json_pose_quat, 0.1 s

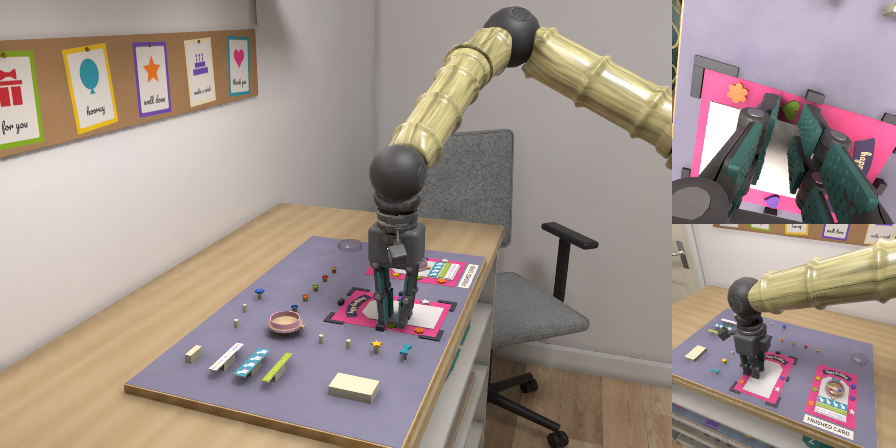R 630 73 40, 0 0 -100, 100 -1 0, 20. Camera 395 978 498, 33 -89 -31, -94 -35 -1
{"arm": {"position": [0.630, 0.073, 0.040], "rotation": [0.001, -0.712, -0.702, 0.002], "gripper": 0.020}}

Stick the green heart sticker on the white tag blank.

{"arm": {"position": [0.634, 0.073, 0.040], "gripper": 0.029}}
